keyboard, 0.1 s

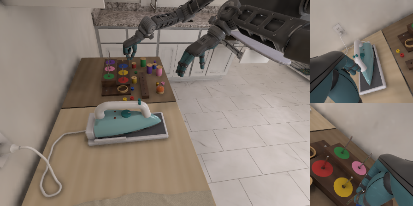R -133 457 902, -9 99 -4, -94 -10 -33, 0, tips 15 37 124, 16 54 126, 7 44 70, -10 40 62. L 165 313 554, -1 100 0, 91 0 41, 96, tips 15 12 123, 21 -106 124, 4 -106 125, -13 -107 122. Base. Camera 567, 4 68 73, 100 -6 0

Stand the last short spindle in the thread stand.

R> a15 f3 w13
